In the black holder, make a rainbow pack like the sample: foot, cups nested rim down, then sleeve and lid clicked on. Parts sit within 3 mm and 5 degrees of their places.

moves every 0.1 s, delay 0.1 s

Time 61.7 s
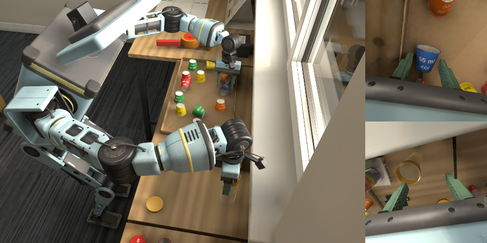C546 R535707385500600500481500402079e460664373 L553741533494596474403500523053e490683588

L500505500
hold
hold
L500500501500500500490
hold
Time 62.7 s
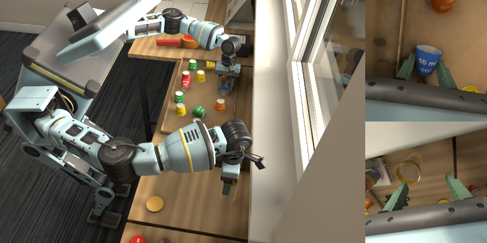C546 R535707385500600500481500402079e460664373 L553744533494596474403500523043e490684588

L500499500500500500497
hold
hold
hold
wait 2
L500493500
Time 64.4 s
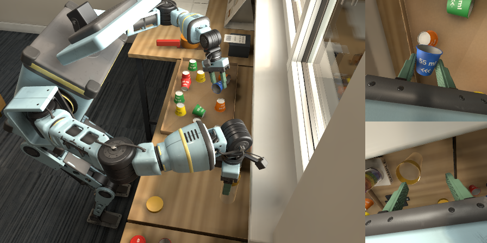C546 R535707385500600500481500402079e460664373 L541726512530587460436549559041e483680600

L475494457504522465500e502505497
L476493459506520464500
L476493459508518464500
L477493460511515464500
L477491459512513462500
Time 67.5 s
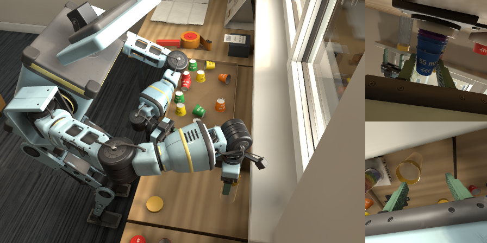C546 R535707385500600500481500402079e460664373 L505730439587508452548500588041e494705530

L500504500
hold
hold
hold
hold
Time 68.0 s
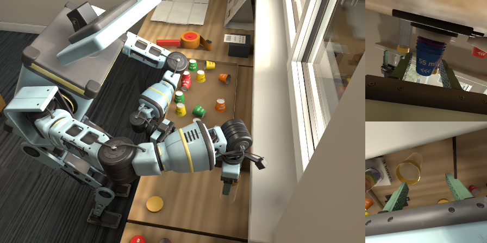C546 R535707385500600500481500402079e460664373 L505731439587508452548500588057e494705530

hold
L500493500
L501484501
L503472502e507481503
L507466504500500502500
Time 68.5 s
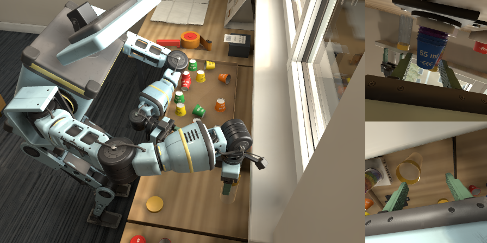C546 R535707385500600500481500402079e460664373 L506724439587509452548500588057e496701531

L518470510499499505500
L530480517498499507500
L542491525496499510500
L549498530496499512493
L550501533496498513500
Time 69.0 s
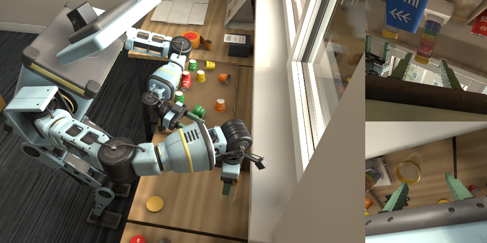C546 R535707385500600500481500402079e460664373 L520715448586518453546510588057e499694543

L545502534497497515500e499486543
L529503538501497518500e498480540
L508504542505498522500
L485505547509498527500
L470506552513498530500
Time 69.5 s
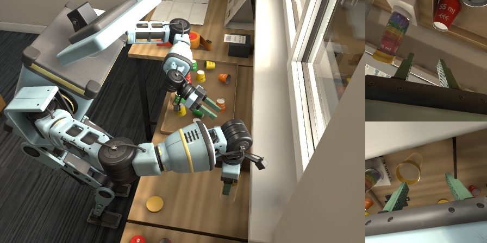C546 R535707385500600500481500402079e460664373 L533717471575552459535522591050e498683571

L462507554515498531500
L460506555515498531500
L459505556516498532500
L459505556516497532500
L459505555516497531500e486487524
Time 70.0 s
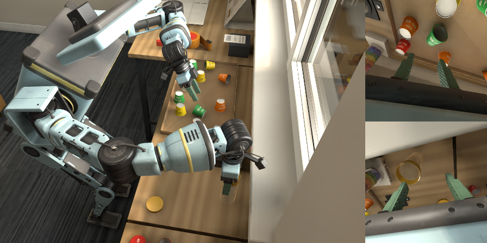C546 R535707385500600500481500402079e460664373 L513719500534592481521513597050e491672588

L462507552515498529500
L470514541512498523500
L479522528509499516500
L489523515506499508500
L496518505
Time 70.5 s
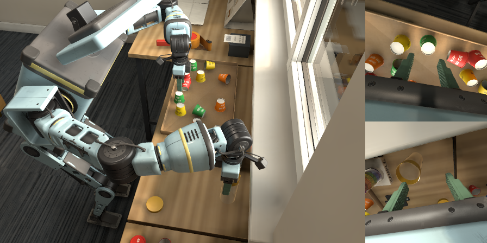C546 R535707385500600500481500402079e460664373 L499727519500600499515501599050e486673596

L499511501501500501500
hold
hold
hold
L500505500
L500510499
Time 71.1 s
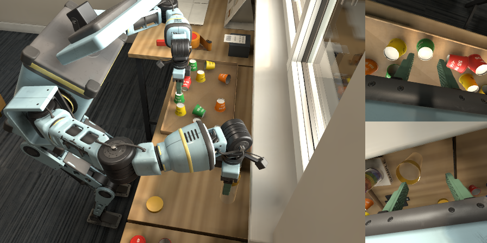C546 R535707385500600500481500402079e460664373 L499730519500600500515500599050e486675595

L499518499
L499522499
L499519499
L499513499
L499507500
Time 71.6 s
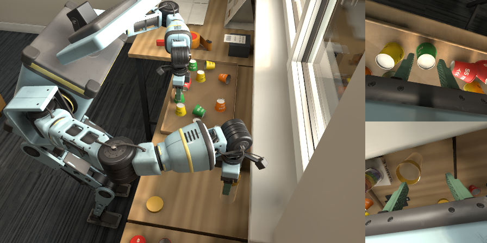C546 R535707385500600500481500402079e460664373 L499739519499600500515500599050e486679595

hold
hold
L500500500500500499492
hold
L500500500500500500500
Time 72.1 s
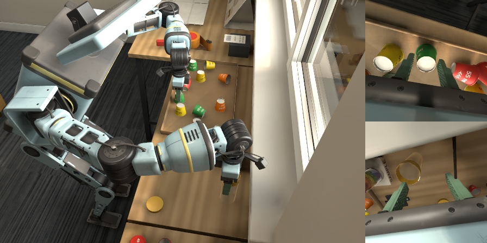C546 R535707385500600500481500402079e460664373 L498740519500600500515500599042e486680595

hold
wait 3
L500500500500500500497
L500500500500500500497
hold
hold
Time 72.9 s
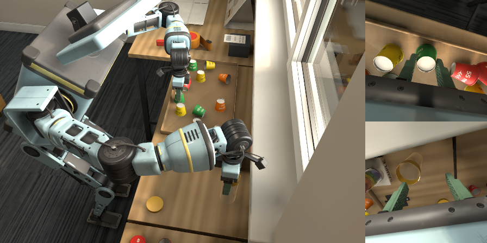C546 R535707385500600500481500402079e460664373 L498740519500600500515500599039e486680595

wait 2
L500492500e500492501
L500482499
L501471496500497500500
L501464490500493500500
L502466476500482500500
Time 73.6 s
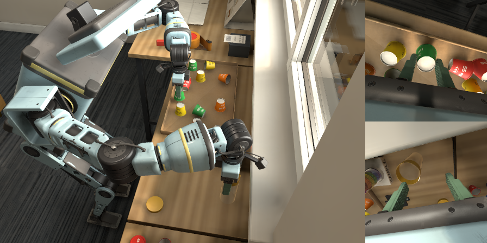C546 R535707385500600500481500402079e460664373 L499731517500600500512500599039e487674593

L503473460500470500500e521483461
L503482447500460500500e524484449
L504487438500453500500e523486439
L504490435500450500500e519489435
L504490435500450500500e513488436
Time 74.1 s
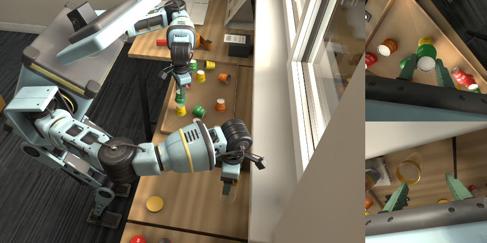C546 R535707385500600500481500402079e460664373 L500719492500600500449500586039e499667566

L504489436500450500500
L504489436499450499500
L504490436499450499500
L505491437500451499500e490489437
L504496443500456500500
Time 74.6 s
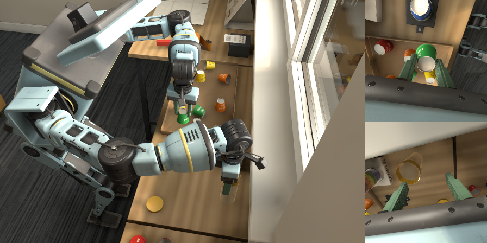C546 R535707385500600500481500402079e460664373 L502714458500600500401500511039e498661531

L503502454499464500500
L503507471499476499500
L502509486500488499500
L502507495
L501503499499499500500
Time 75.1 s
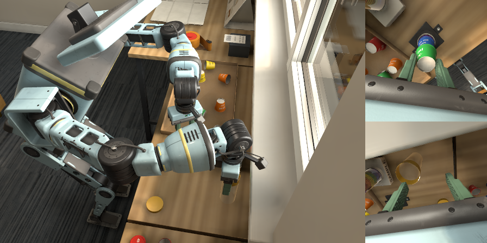C546 R535707385500600500481500402079e460664373 L503716440500600501406500465039e494662516

hold
hold
hold
L500505500
L500510500
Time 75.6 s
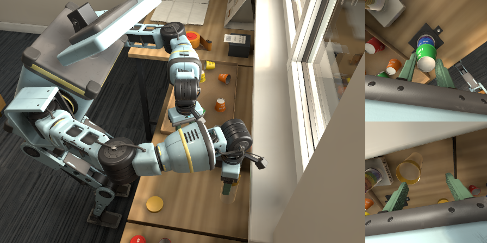C546 R535707385500600500481500402079e460664373 L503716440500600500407500464039e494662517

L500518501
L500524501e502510500
L500524500e501509499
L500520500
L500514500
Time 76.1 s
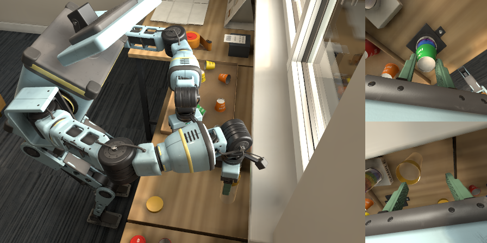C546 R535707385500600500481500402079e460663373 L503726440500600500407500464039e495668517

L500509501500500500517
L500503500
hold
hold
hold
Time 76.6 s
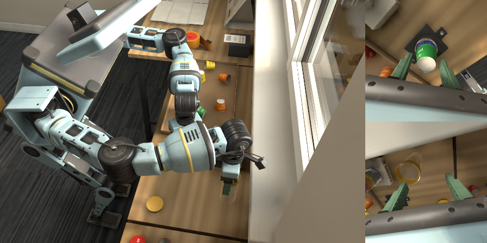C546 R535707385500600500481500402079e460664373 L503730440500600500407500464056e495669517

hold
L500492500
L500484501
L501478509500502500500
L502477520500506500500
L503484536500510500500e510489535
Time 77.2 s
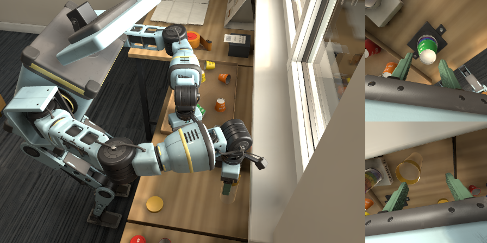C546 R535707384500600500481500402079e460664373 L503721444500600499405500468056e496665521

L504494549501514500500e511494548
L505501558500516500500e510499557
L505504561500517501493e507501561
L505506563501518501500e502503561
L505506563501518500500e496504561
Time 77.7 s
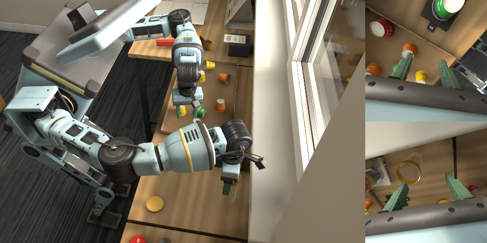C546 R535707385500600500481500402079e460664373 L506721474500600500400500497049e500664551

L505506563500518500500e492506561
L505506563500518501500e487506561
L505506563501518501500
L505505562501518500500
L505505562501518500500
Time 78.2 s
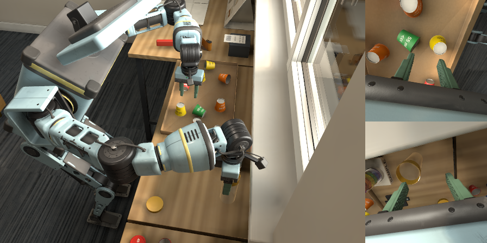C546 R535707385500600500481500402079e460664373 L509724508500600500405500530049e493668583

L505505562500518500500e470507551
L505505562500517500500e466504548
L505505562501517500500
L505506562501518500500
L505506562500518501500
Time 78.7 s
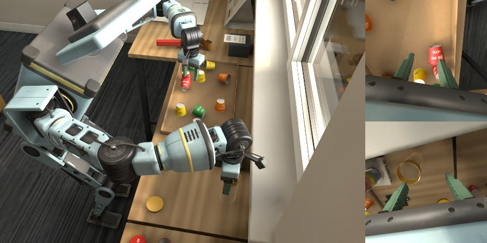C546 R535707385500600500481500402079e460663373 L512727541500600500419500559049e474672609

L506505563500518500500
L505505562500518500500
L504505559501518500500
L504505554501516500500
L504503542500512500500
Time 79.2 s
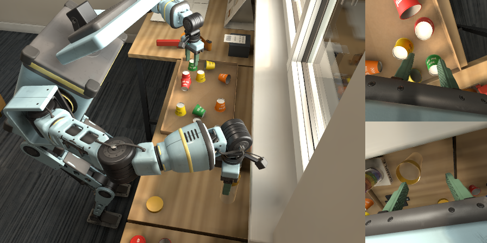C546 R535707385500600500481500402079e460663373 L515730573500600500442500581049e455675622

L503502527500508500500
L501501513
hold
L500500500
L500500500500501500500
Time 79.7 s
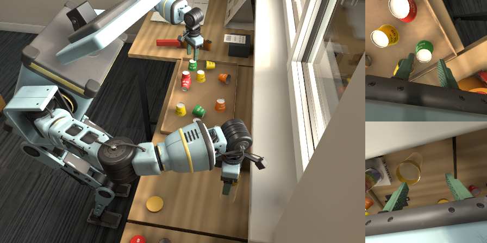C546 R535707385500600500481500402079e460663373 L515730581500600500448500585049e451675624

hold
hold
L501505499
L502511498
L503517498
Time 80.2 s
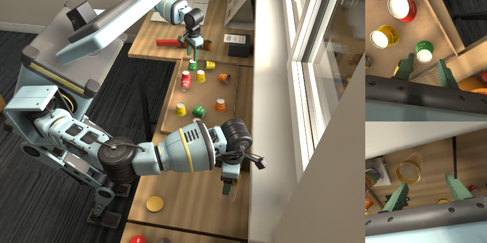C546 R535707385500600500481500402079e460663373 L516733580500600500449500586049e452676624

L502520499
L501517499
L500512500
L500506500
hold
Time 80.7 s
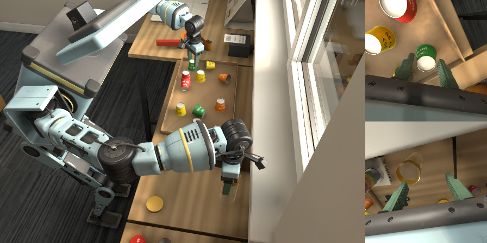C546 R535707385500600500481500402079e460663373 L516740580499600500449500586049e453677623

hold
L500500500500500499493
hold
hold
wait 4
L500500500500500501497
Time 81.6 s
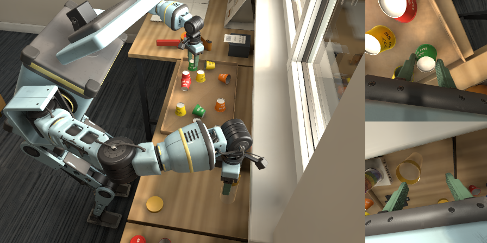C546 R535707385500600500481500402079e460663373 L516740580500600500449501586042e452677623

hold
hold
hold
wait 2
L500493500
L500483499
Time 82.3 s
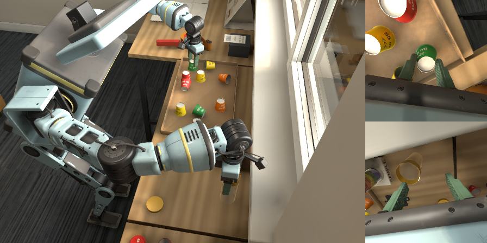C546 R535707385500600500481500402079e460663373 L516739580500600500449500586039e453677623

L500472497
L500465492500501499500
L498468479500504500500e511490496
L497475464500506500500e519489491
L497484451501508500500e528490486
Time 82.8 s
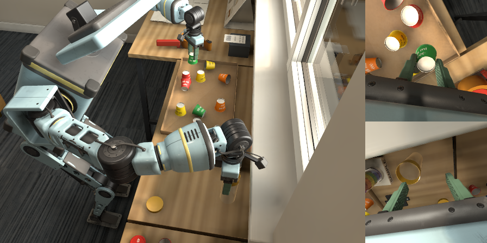C546 R535707385500600500481500402079e460663373 L516725574500600500452500588039e454674623

L495492442500510500500e533493480
L495494438500511500500e537493475
L495494438500511500500e538492470
L495494438500511501500e538491466
L495494438499511501500e537491462
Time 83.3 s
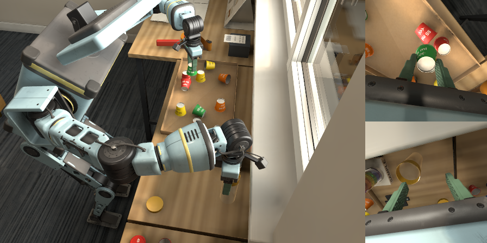C546 R535707385500600500481500402079e460664373 L513720542500600501469500595039e472670611

L495494439499511500500e535492458
L495494438499511500500e533492454
L495494438500511500500e531492449
L495494438500511500500e527494448
L495494438499511500500e523495445
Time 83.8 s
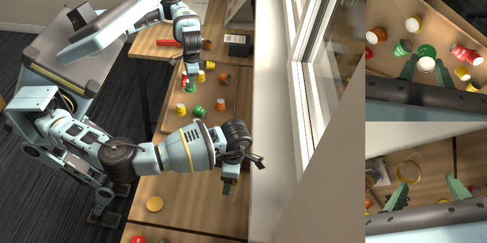C546 R535707385500600500481500402079e460664373 L510716506500600501491499600039e493664581

L495494439499511500500e518493444
L495494438499511500500e514494442
L495494439500511499500e510497440
L495494439500511499500e505496440
L495494438499511500500e500495440
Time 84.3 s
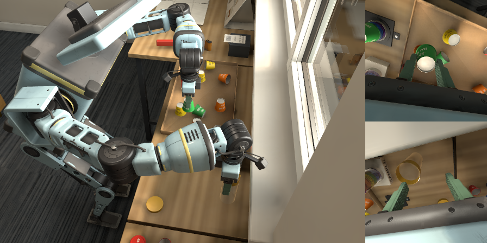C546 R535707385500600500481500402079e460664373 L507713473500600501512499599039e500662549

L495494438499511500500e495496441
L495494440499511500500
L495499447500510500500
L496505457500508499500
L498509473499505499500
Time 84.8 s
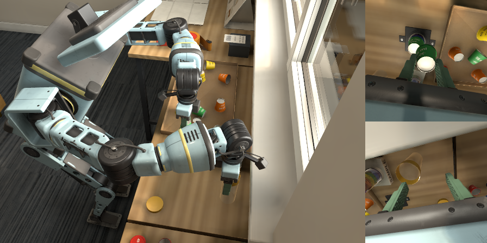C546 R535707385500600500481500402079e460664373 L504712445499600501529499596039e496661524

L500510487
L501507496
L501503499500500500500
hold
hold
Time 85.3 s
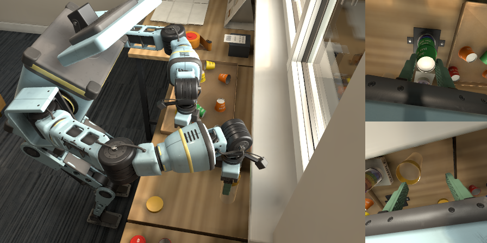C546 R535707385500600500481500402079e460664373 L504715439500600500532500595039e494664516

L500504501
L500510501
L499518501
L499523500
L499523500
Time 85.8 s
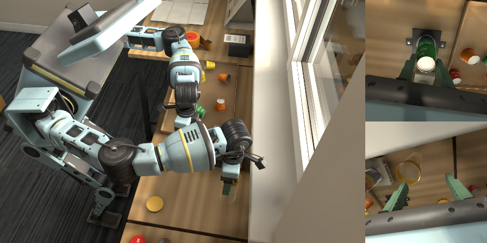C546 R535707385500600500481500402079e460664373 L503722440500600500532500595039e495668517

L500520500
L500514500
L500508500500500500517
hold
hold
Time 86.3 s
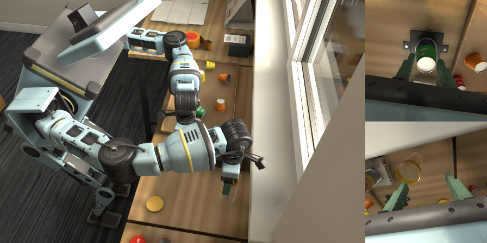C546 R535707385500600500481500402079e460664373 L503728440500600500532500595056e495672517

L500500500
hold
hold
L500492500
L500482501e499486500
L502472504
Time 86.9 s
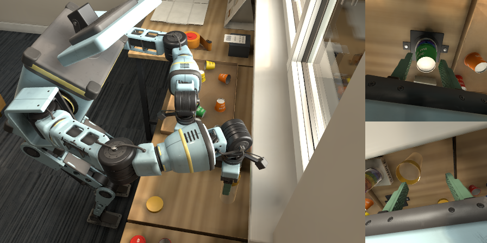C546 R535707385500600500481500402079e460664373 L503727440500600500532500595056e495671517

L503468511501501501500
L507479525501504502500
L512494539502506503497
L517509552503507505500e512507544
L518517559503507506500e511511549
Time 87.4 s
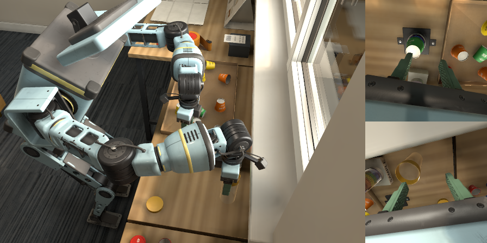C546 R535707385500600500481500402079e460664373 L507717452497600502538499593053e499666530

L519521563503508506500e508513552
L519521562503508505500e504513550
L518520559502508505500e501511545
L516519555502507505500e498511542
L512514542502505504500e497507530
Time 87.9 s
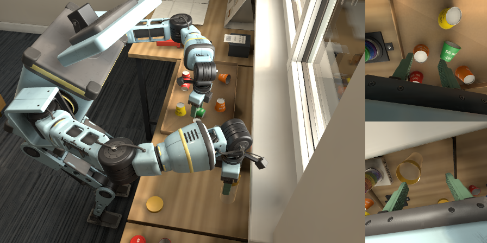C546 R535707385500600500481500402079e460664373 L516726482489599507550499587053e501672552

L508509527501504503500
L504504513
hold
L500500500501500500500
hold
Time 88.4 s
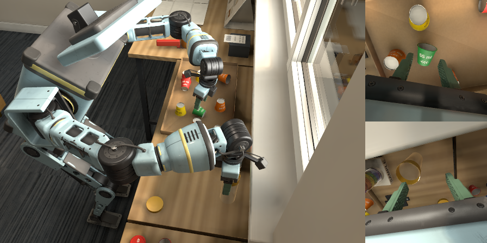C546 R535707385500600500481500402079e460664373 L520731495485598509555501583053e500674562

hold
L500503499
L500508499
L500515500
L501520500
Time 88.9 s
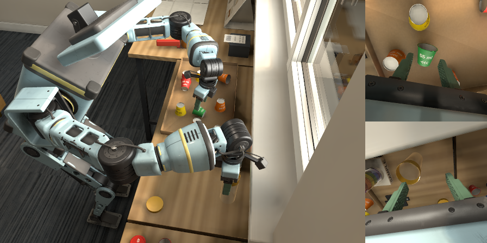C546 R535707385500600500481500402079e460664373 L520733495485598510555500584053e500676561

L501523500
L500522499
L501517499
L501511500
L500505500
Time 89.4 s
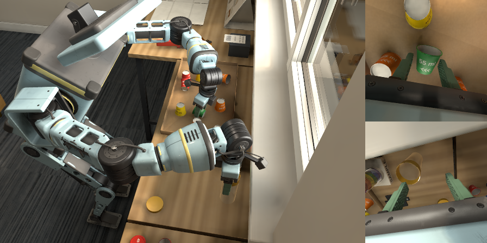C546 R535707385500600500481500402079e460664373 L521744495485598510555500584053e500682560

hold
L500500500500499500500
L500500500500499500491
hold
hold
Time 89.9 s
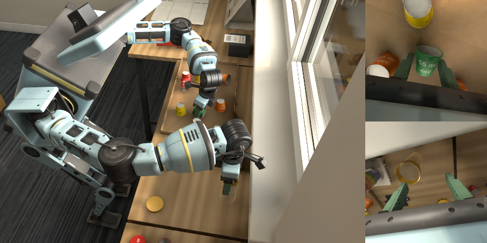C546 R535707385500600500481500402079e460664373 L521744495485598510554500584045e500682560

hold
hold
hold
L500500500500500500497
L500500500500500500497
L500500500500500500496
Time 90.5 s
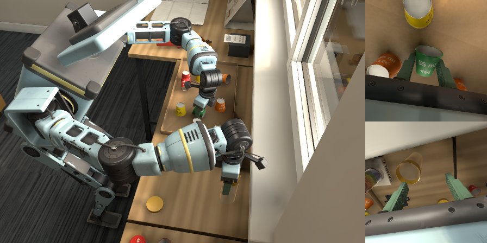C546 R535707385500600500481500402079e460664373 L521744495485598510554500584043e500682560

L500500500500500500490
hold
L500500500500500500505
hold
hold
